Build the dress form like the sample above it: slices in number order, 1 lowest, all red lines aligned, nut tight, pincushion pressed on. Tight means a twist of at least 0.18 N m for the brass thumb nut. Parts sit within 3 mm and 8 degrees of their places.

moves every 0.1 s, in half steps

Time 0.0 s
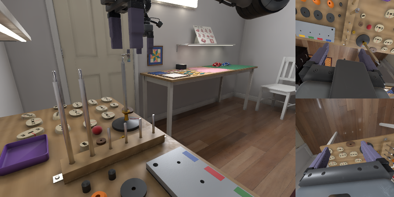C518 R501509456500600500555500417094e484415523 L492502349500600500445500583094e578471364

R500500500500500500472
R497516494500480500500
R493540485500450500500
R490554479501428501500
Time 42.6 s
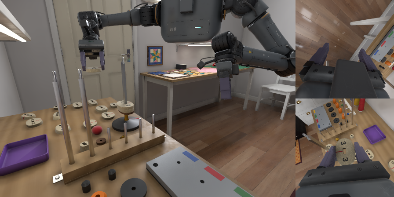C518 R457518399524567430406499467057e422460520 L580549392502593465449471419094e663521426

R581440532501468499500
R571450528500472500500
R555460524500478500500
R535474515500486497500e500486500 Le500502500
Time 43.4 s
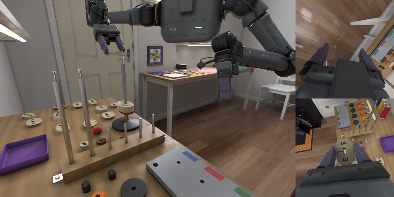C518 R474505406541567438416500445057e422456520 L580549392502593465449471419094e663521426

hold
R514502477
R529502456
R536500449
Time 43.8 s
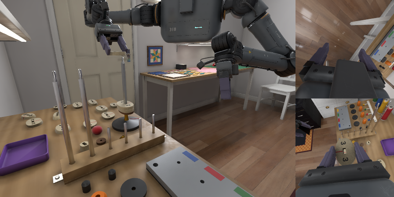C518 R477505401541567438416500445057e422456514 L580549392502593465449471419094e663521426

R533500452
R525502463
R515502476
R508502489
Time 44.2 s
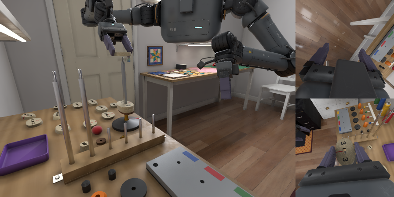C518 R483505393541567438416500445057e422457503 L580549392502593464449471419094e663521426

hold
R500510500
R499518501
R500526500
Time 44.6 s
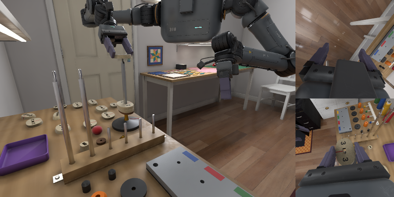C518 R483508393541567438416500445057e422458503 L580549392502593465449471419094e663521426

R500530500
R500532500
R500534500
R500546500
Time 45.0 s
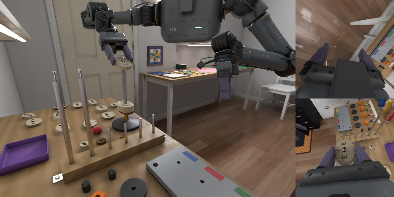C518 R483514392541566438417500445058e422460503 L580549392502593465449471419094e663521426

R500568500
R499584501501502501500
R500590500e504528490
R500586500
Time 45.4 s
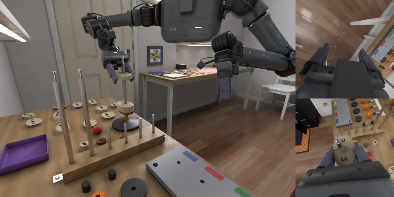C518 R483532392540567438416500445057e423466501 L580549392502593465449471419094e663521426

R499582499
R499572501
R499558501
R500544500500500500505
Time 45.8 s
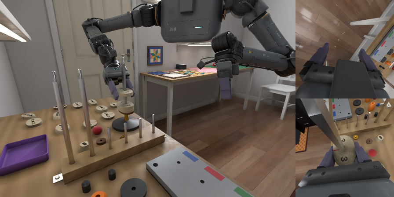C518 R483546393540567438416500445057e424473499 L580549392502593465449471419094e663521426

R500532500
R499518501
R500508500500500500515
R500504500
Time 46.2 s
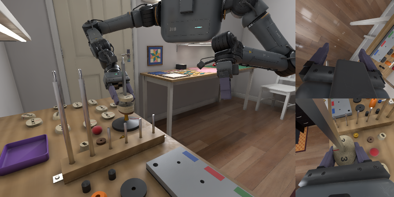C518 R483551393541567438416500445057e425475499 L580549392502593465449471419094e663521426

hold
hold
hold
hold
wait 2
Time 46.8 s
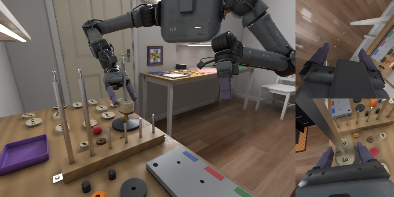C518 R483551393541567438416500445072e425475499 L580549392502593465449471419094e663521426

R480494528
R460488558500500500495
R447490577
R444498577
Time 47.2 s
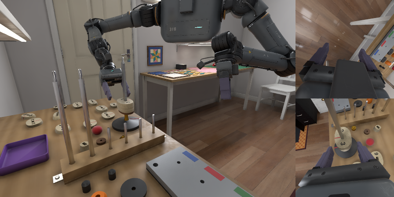C518 R474549405540567438416500446072e423471511 L580549392502594465449471419094e663521426

R443512570500496500500
R438526566500494500496
R436534566500494500500
R436536566500494500500
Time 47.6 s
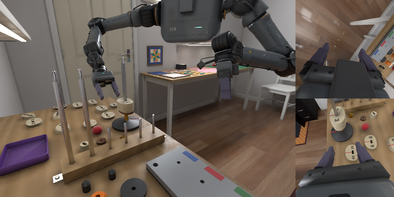C518 R461555420543567439418500442065e424467525 L580549392502593465449471419094e663521426

R436534563500494500500
R437532561
R445528556500496500500
R455524546500496500500
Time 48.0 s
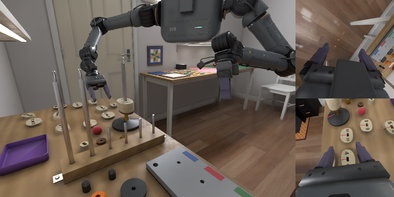C518 R448561433545567441421500439065e425465533 L580549392502593465449471419094e663521426

R476514524
R493504507
hold
hold
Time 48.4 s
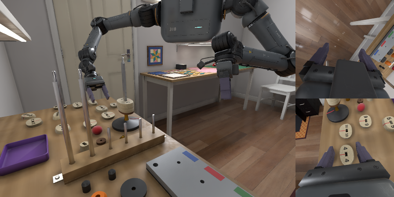C518 R446563435545567441421500439065e426465534 L580549392502593465449471419094e663521426

R500528500
R500554500
R501556499
R500542497500502500495e497516477
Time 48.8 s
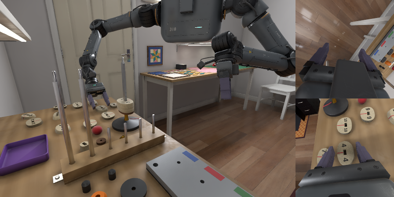C518 R446572435545567441421500439065e425469530 L580549392502593464449471419094e663521426

R500526500e497508483
R500512500
hold
hold
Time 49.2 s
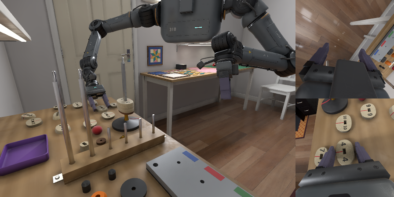C518 R446574435545567441420500440061e425470527 L580549392502593465449471419094e663521426

R500504500501500501495
hold
R500504500500500500495
hold
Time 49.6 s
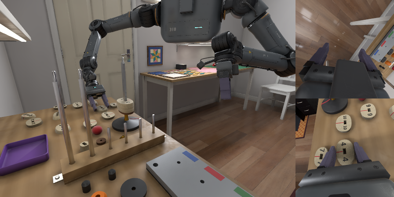C518 R446574435545566441420500439055e425470527 L580549392502593465449471419094e663521426

R500504500500500500495
hold
hold
R504464496
R510424490501502501500
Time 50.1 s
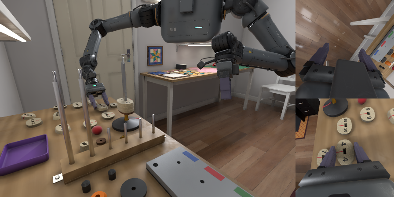C518 R447569434545567440420500440055e425469529 L581549392502593465449471419094e663521426

R522406477
R536406466
R543408456499502499500
R543408456
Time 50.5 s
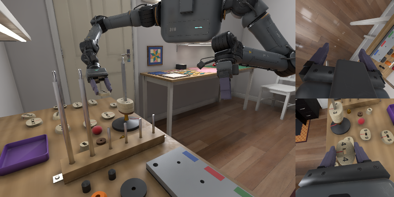C518 R453551428544567440419500441055e426463534 L580549392502593465449471419094e663521426

R543408456501502499500
R543408456501504499500
R543410456
R543410456499502499500
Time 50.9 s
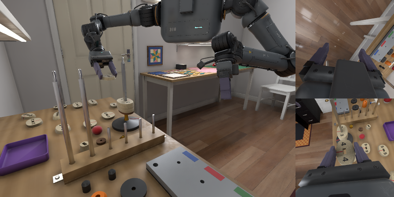C518 R464528417543567439418500443055e425460532 L580549392502593465449471419094e663521426

R543410456
R543410456500502500500
R538420459e490484456
R532434467500502500500
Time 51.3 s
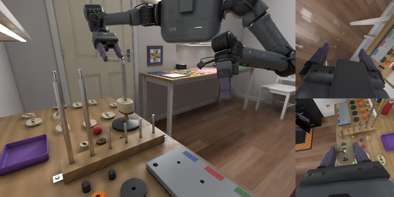C518 R473509408542567438417500444055e423458524 L580549391502593464449471419094e663521426

R521456479
R510478490
R504490496
hold
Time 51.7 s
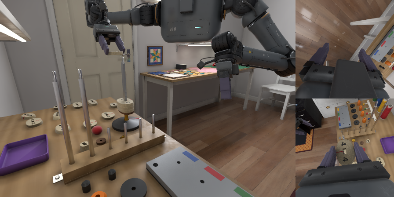C518 R475505406542567438417500445055e422457520 L580549392502593465449471419094e663521426

hold
hold
R515502479
R529502456
R533500449
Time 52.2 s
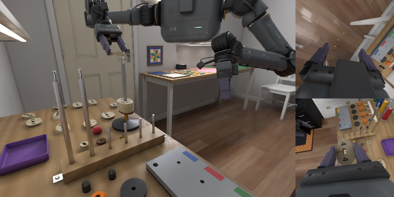C518 R477505403542567438417501444055e422457514 L580549392502594465449471419094e663521426

R529500453
R522502466
R517502477
R508502489
